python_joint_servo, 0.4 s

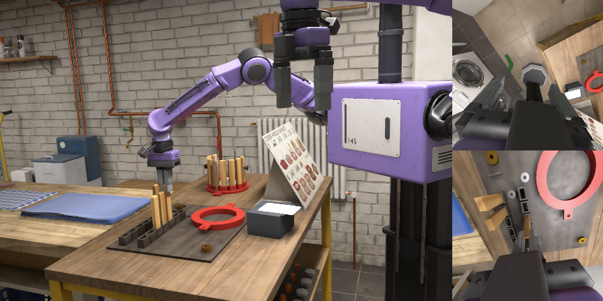R joints 125 1 -31 76 48 -67 123, 567 -434 142, 1 0 -100, -62 78 0, 11. L joints 149 22 39 70 4 -117 65, 537 210 436, 0 0 -100, 0 -100 0, 94. Torso joints 828. Base. Camera 1006 772 494, -48 -86 -19, -87 49 -6
right.servo_j([2.187, 0.019, -0.546, 1.320, 0.840, -1.172, 2.143])
right.gripper.move(0.011)
left.servo_j([2.607, 0.383, 0.689, 1.222, 0.076, -2.048, 1.132])
left.gripper.move(0.094)
torso.move(0.828)
base.move(0.000, 0.000, 0.000)

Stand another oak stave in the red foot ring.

right.servo_j([2.387, 0.049, -0.654, 1.428, 0.826, -1.302, 2.186])
right.gripper.move(0.000)
left.servo_j([2.607, 0.380, 0.690, 1.221, 0.077, -2.049, 1.133])
